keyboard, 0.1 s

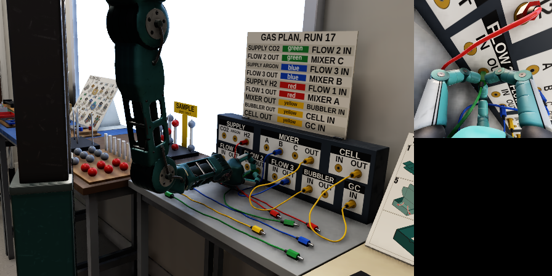R 179 410 1310, 77 12 63, 58 -56 -60, 10, tips 0 -14 136, 11 6 136, -12 7 136. Base. Camera 456, 1 22 98, 100 -3 0

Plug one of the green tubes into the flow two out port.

> d1 x10 thumb 0 2 -1 index -2 -2 -2 middle 2 -1 -2
